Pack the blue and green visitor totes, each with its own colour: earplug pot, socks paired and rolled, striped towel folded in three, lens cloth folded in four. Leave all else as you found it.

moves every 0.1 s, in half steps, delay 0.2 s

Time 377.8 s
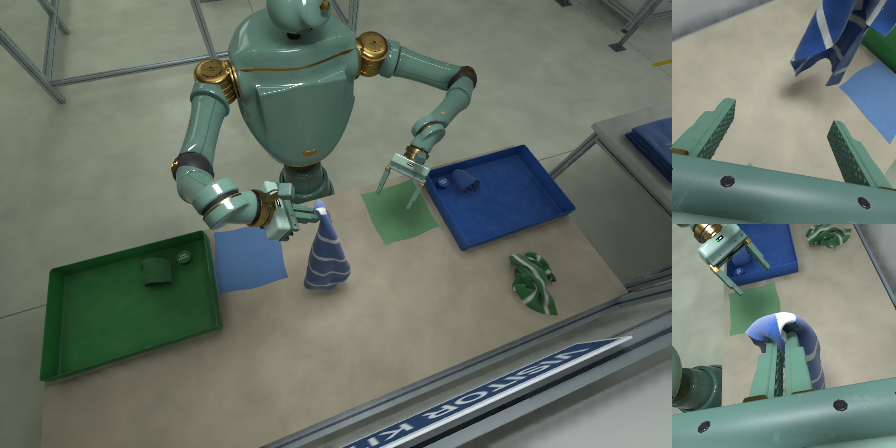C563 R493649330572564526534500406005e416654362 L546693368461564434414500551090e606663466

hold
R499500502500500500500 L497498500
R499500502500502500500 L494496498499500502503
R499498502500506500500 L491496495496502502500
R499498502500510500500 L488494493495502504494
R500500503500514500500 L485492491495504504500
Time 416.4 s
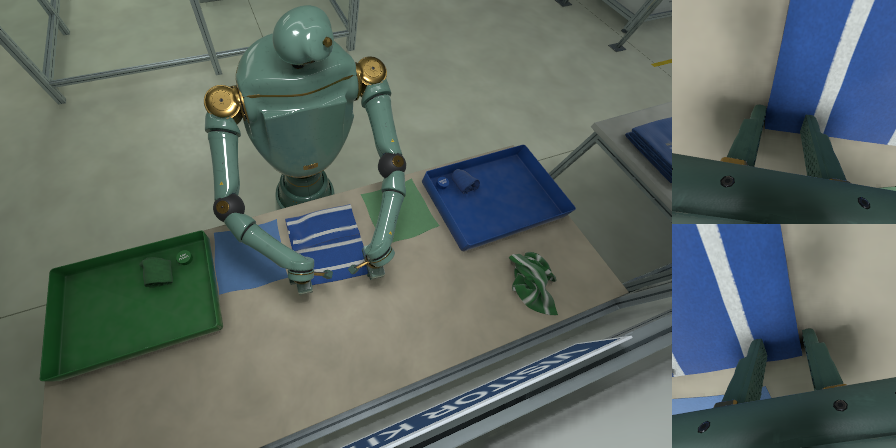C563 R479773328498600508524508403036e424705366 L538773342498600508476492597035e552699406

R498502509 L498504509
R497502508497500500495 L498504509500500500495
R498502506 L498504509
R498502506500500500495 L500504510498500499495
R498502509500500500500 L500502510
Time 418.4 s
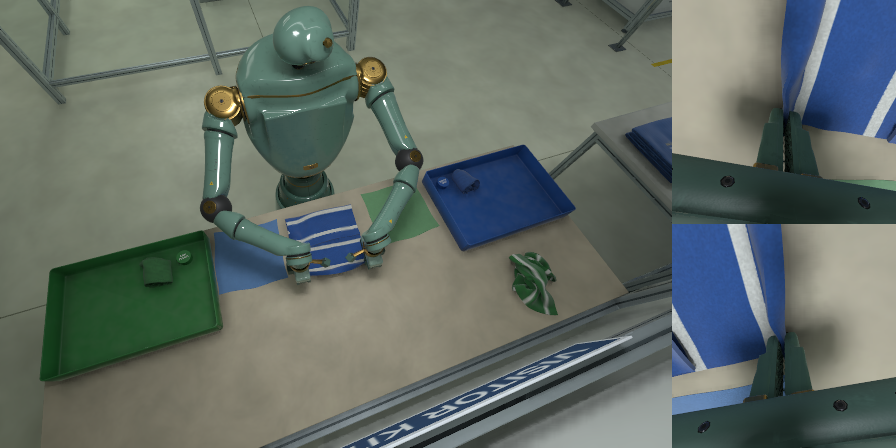C563 R478768334500600499524499403004e414705366 L536767348501600499476501597004e566699412

R491472528491500498500 L490468533491500498500e538480519
R491476531491500498500 L489470537491500498500
R491476531491500498500 L488470539493500500500
R492478534491500498500 L490474540494500498500
R492480534491500498500 L488478541492500497500
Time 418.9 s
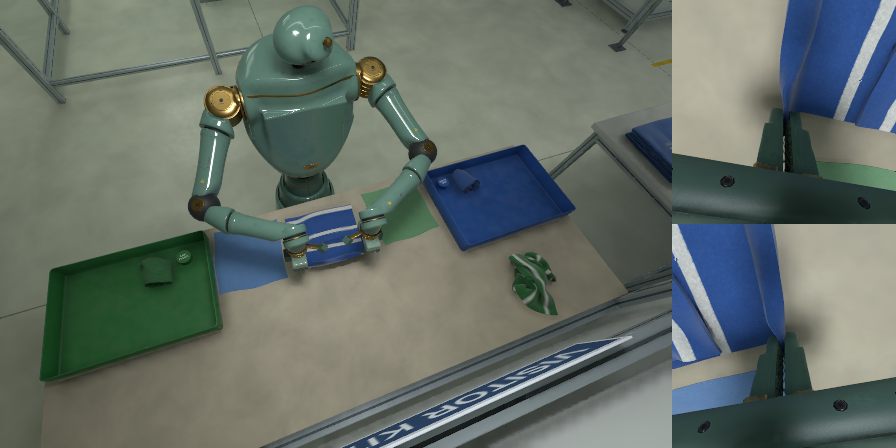C563 R476761340502600490524490403004e406702366 L534758356503599490476510597004e577694417

R489484534491500498500 L487482543492500497500
R489486537493500500500 L487484543494500498500
R489490537493500500500 L487486543494500498500
R492490537494500498500 L487488546493500500500
R491490538494500498500 L487490546491500498500
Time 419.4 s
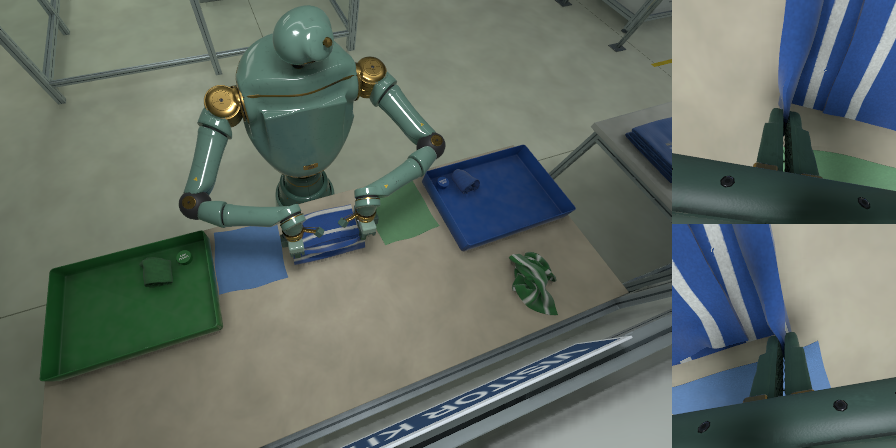C563 R473756349504598483523482404004e400701366 L531753367505599483476517596004e584691422

R489492537491500498500 L487492546492500497500
R489496537491500498500 L486496545492500497500
R488500539491500498500 L486502547494500498500
R490502540493498500500 L487504546494500498500
R491502538493500500500 L487504546492500497500
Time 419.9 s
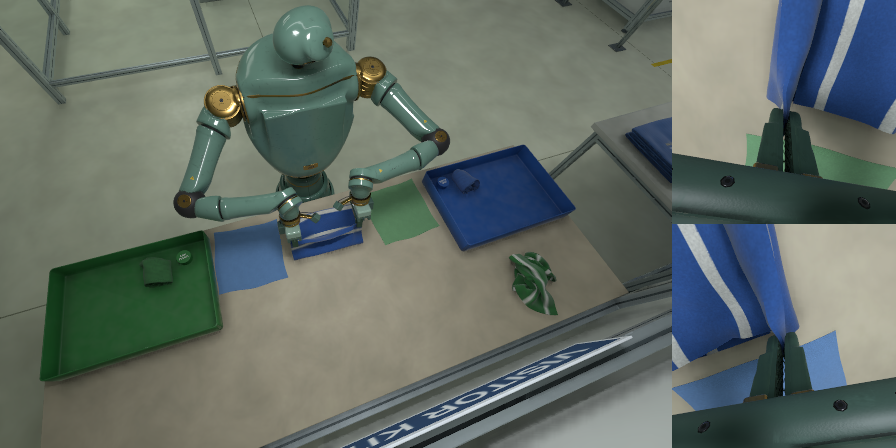C563 R471754359506597476523475406004e396701367 L528751378506597476477525594004e588690426

R491504538491500498500 L487506546491500498500
R490506535491500498500 L486508545491502498500
R490510535491500498500 L487514543492500497500
R490514535491500498500 L488520541491500495500
R492518534490500497500 L490522540490500497500
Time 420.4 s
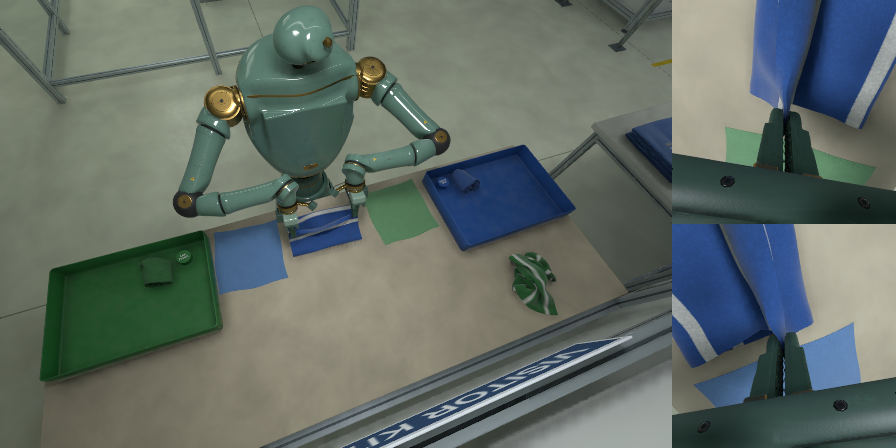C563 R468756369507595469523468408004e394703369 L524753390507595469477531592004e589692428

R491520531490500497500 L490524540490500497500
R492522530490500497500 L490528535490500497500
R493526525488500499500 L491534528490500497500
R495530519487500497500 L493538522490500497500
R495532516487500497500 L495538519490500497500
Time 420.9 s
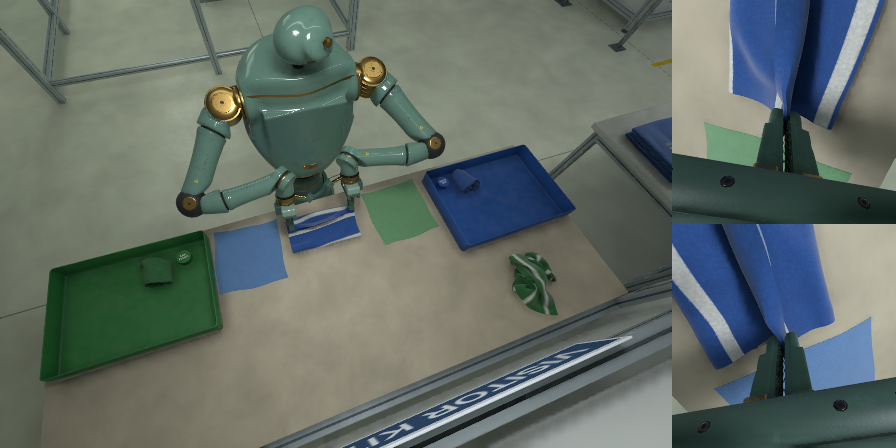C563 R466761377510592461522460411004e393708372 L521759400510592461478540589004e588699430

R496526512491500498500 L498530516490502497500
R497516508494500498500 L499522512
R499508504 L498512506496500499500
L499504502
hold
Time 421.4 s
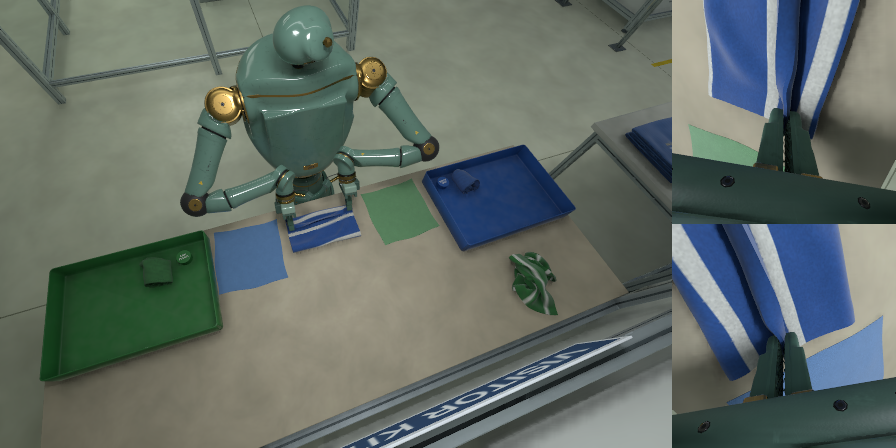C563 R465767380511588454521453414004e393714376 L520767404511588455479547586004e586707434

hold
hold
hold
L503500500
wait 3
R499500502504500501514 L499498502504500501515
